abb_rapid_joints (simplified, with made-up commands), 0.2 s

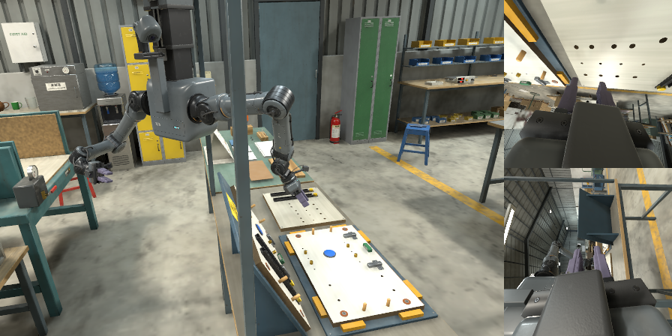R joints 7 44 -19 112 -56 34 110, 380 -84 264, 0 100 0, 20 0 -98, 24. L joints -9 105 -112 124 22 -46 22, -159 594 97, -25 49 -84, -86 -51 -4, 38. Torso joints 508. Base. Camera 1062 1237 821, -73 -57 -37, -60 80 -4
T_ROB_R: MoveAbsJ [6.7,43.7,-18.6,111.6,-55.9,33.7,109.8], v10, fine, tool0;
T_ROB_R: g_MoveTo 23.5;
T_ROB_L: MoveAbsJ [-9.4,105.1,-112.3,123.8,22.1,-46.3,21.5], v10, fine, tool0;
T_ROB_L: g_MoveTo 38.0;
Set_torso [507.7];
Set_base [0.0,0.0,0.0];

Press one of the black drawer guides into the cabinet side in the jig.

T_ROB_L: MoveAbsJ [-12.6,99.4,-117.7,124.2,35.2,-43.9,18.9], v300, fine, tool0;
